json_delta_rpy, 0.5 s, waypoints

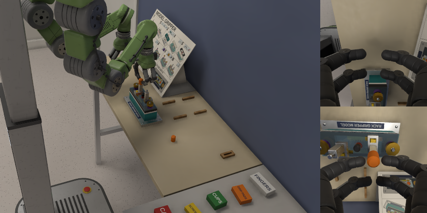R 417 66 136, 3 3 -100, -6 100 2, 23, tips 18 -19 131, 18 20 131, -18 11 128, -18 -11 128. L 387 250 121, 0 0 -100, 100 -3 0, 22, tips 18 19 131, 18 -19 131, -18 -18 130, -18 19 130. Base. Camera -173 -1188 1050, 38 70 -60, 90 -42 8

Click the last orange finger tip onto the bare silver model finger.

{"right": {"position": {"x": 0.0, "y": -1.7, "z": 12.3}, "grip": 0.22, "thumb": {"thumb_x": 1.0, "thumb_y": -2.5, "thumb_z": 0.1}, "index": {"index_x": 0.0, "index_y": 3.5, "index_z": -0.3}, "middle": {"middle_x": 0.0, "middle_y": 10.3, "middle_z": 2.5}, "ring": {"ring_x": 0.0, "ring_y": -11.2, "ring_z": 2.9}}, "left": {"rotation": {"roll": -0.2, "pitch": 0.0, "yaw": 0.0}, "thumb": {"thumb_x": 0.0, "thumb_y": -0.1, "thumb_z": 0.0}, "index": {"index_x": 0.0, "index_y": 0.1, "index_z": 0.0}, "middle": {"middle_x": 0.0, "middle_y": 0.3, "middle_z": 0.1}, "ring": {"ring_x": 0.0, "ring_y": 0.1, "ring_z": -0.1}}, "base": {"forward": -0.3, "left": -0.1, "turn_left": 0.0}}
